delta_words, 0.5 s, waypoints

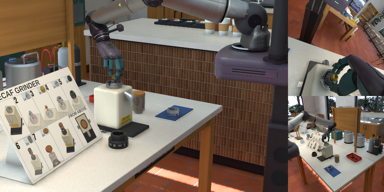R -115 457 1728, 0 100 1, 58 1 -81, 29, tips 15 25 124, 24 69 126, 6 69 125, -10 40 66, -21 39 60. Base. Camera 675, 0 30 95, 100 -1 0

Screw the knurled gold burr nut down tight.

R right 0 ccw 67 tipright 1t500500500i500500500m500500500r500500500l500500500 B500500500
